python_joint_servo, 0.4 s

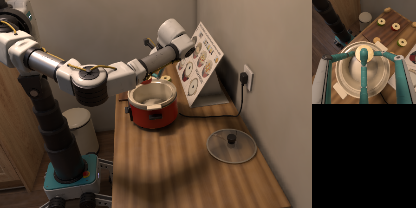R joints 73 42 -73 79 -73 95 -155, 503 -109 186, -34 39 -86, 93 25 -25, 69, tips 0 -38 200, 33 22 200, 39 -22 126. Torso joints 397. Camera 456 -1147 807, 6 81 -58, 99 -13 -9
arm.servo_j([1.277, 0.736, -1.275, 1.372, -1.280, 1.663, -2.711])
arm.gripper.move(0.069)
arm.move_thumb(0.000, -0.038, 0.200)
arm.move_index(0.033, 0.022, 0.200)
arm.move_middle(0.039, -0.022, 0.126)
torso.move(0.397)

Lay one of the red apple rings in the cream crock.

arm.servo_j([1.143, 0.718, -1.311, 1.319, -1.354, 1.552, -2.827])
arm.gripper.move(0.054)
arm.move_thumb(0.000, -0.033, 0.199)
arm.move_index(0.028, 0.015, 0.199)
arm.move_middle(0.039, -0.022, 0.127)
